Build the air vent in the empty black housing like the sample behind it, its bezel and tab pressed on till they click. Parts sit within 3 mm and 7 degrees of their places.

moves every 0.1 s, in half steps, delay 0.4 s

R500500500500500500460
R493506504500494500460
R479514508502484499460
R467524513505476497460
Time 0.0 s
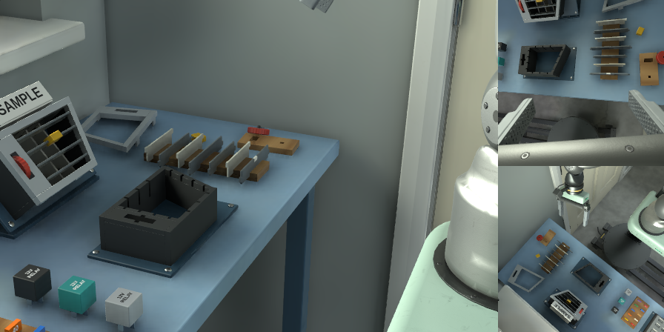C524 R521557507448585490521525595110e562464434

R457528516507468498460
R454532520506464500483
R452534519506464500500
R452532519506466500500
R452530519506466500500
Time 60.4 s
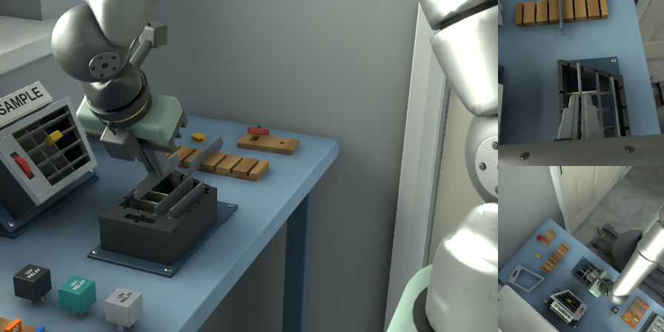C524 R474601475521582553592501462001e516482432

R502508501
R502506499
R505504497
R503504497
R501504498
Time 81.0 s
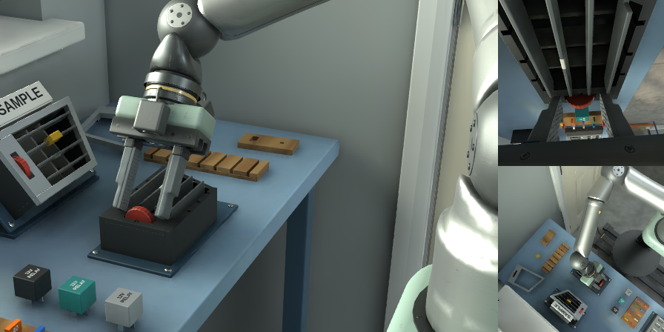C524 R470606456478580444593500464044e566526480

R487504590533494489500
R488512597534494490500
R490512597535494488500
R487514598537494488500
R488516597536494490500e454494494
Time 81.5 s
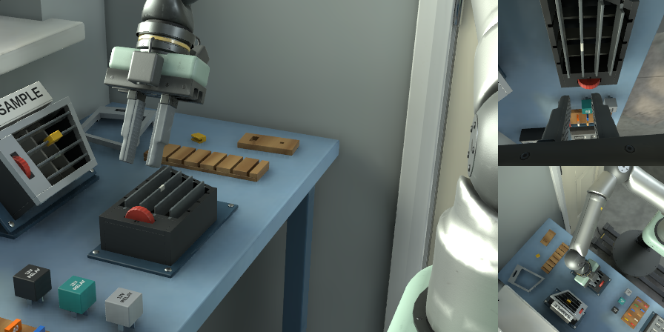C524 R469595467484588455594500466024e564519477

R490514597536494490500e457498496
R488514597536494490500e456500495
R488514597538494491500e456502495
R489516599538494491500
R488514597538494491500
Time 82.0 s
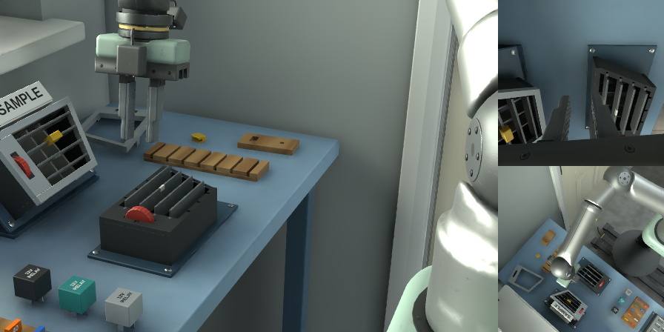C524 R465598496497599488596500472024e548515475

R488514597538494493500
R488514597538494493500
R488516597538494493500
R488516595536494492500
R491514587533494493500
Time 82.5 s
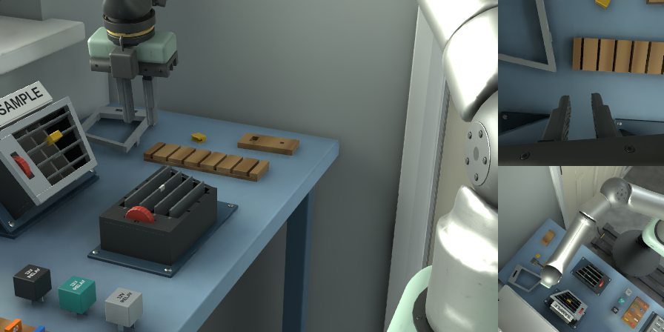C524 R462602523506597523597500477024e536517474

R491510564526494497500
R494508540517496499500
R499504518509498498500
hold
hold
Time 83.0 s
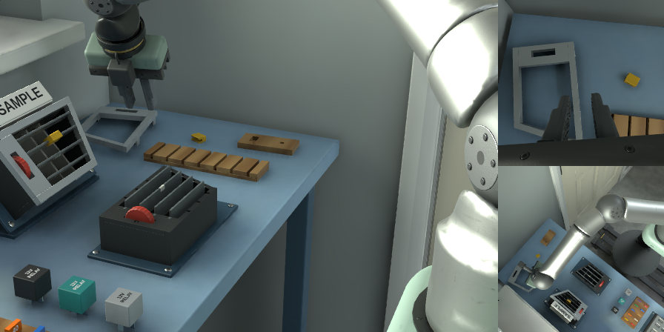C524 R459605546510586551598499482024e527523474

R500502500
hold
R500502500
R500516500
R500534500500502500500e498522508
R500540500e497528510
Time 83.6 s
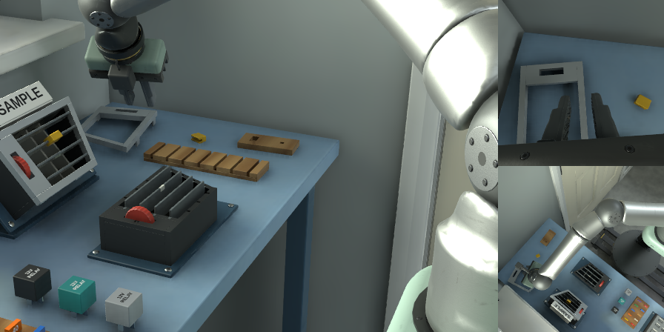C524 R458606551510581558599500484024e525525474

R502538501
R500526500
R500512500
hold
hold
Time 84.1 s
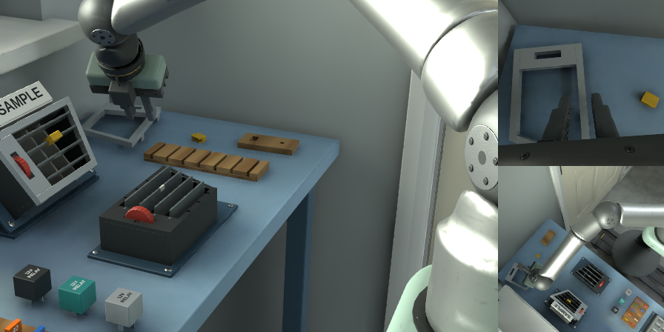C524 R459614551510581557598500483024e524530475

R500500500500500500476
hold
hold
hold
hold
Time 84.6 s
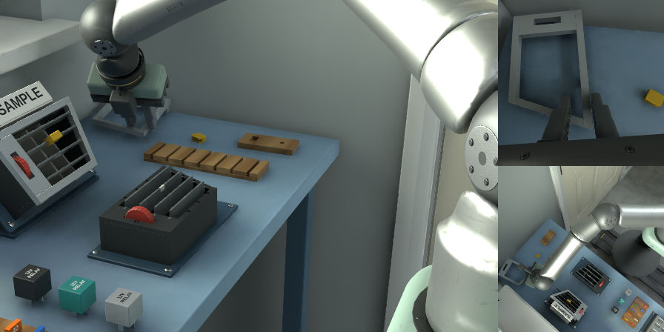C524 R459615551510581557598500483022e524530475

hold
R497488495
R497476489
R499464481
R501458477
R500464479
R500476485
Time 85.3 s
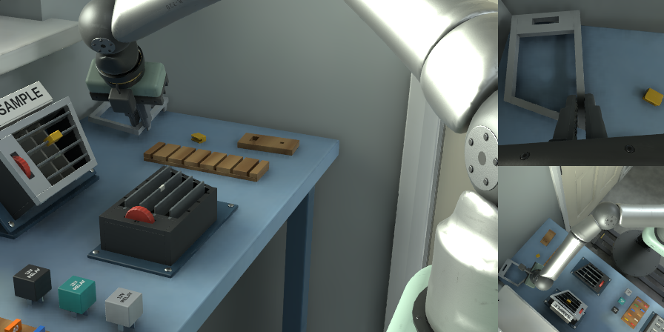C524 R458613550510581557599500483008e524528475

R500488494
hold
R500500500
hold
R502496499
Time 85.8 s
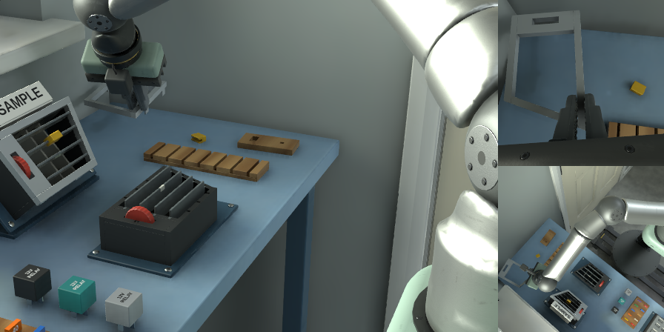C524 R458605546510581557599500483008e526521473

R508484494500494500500
R515468484500486500500
R531454466500476500500
R545448447500470500500
R556458431499470502500
R559474422498470499500e584426463
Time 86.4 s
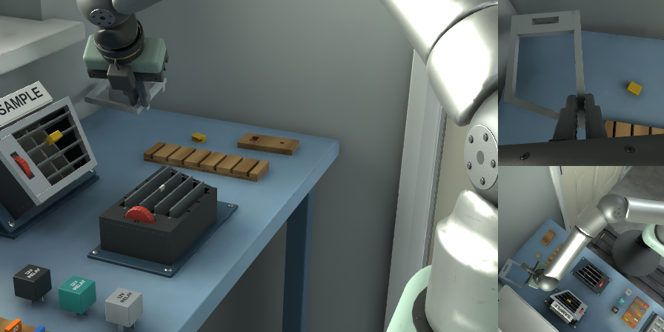C524 R460601544507581558599500488008e530517472

R560484418498470499500
R561488416498470499500
R556488417498468499500
R553490422498468499500e561448443
R543492434498466499500
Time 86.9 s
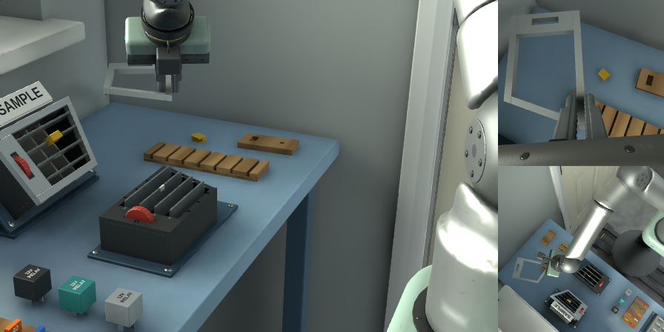C524 R475592525490581558599500517008e551495462

R531494445498464501500
R522496454499464502500
R516498461500462500500
R510500467500462500500
R506500473500462500500e522492484
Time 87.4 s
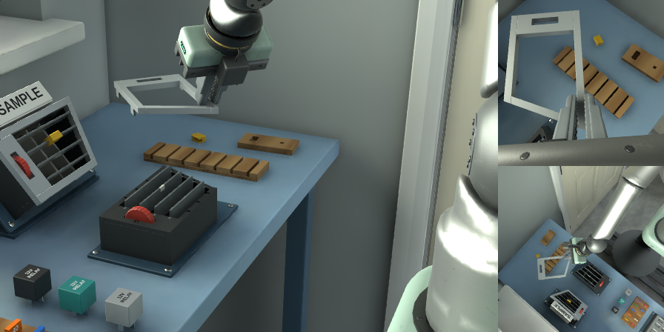C524 R488589505473582551588500548008e566482447

R503500476498462499500e521498492
R499500481498462499500e541516510
R494502484500462500500e574546537
R496504484500462500500e595572554
R494502486500462500500e592586555
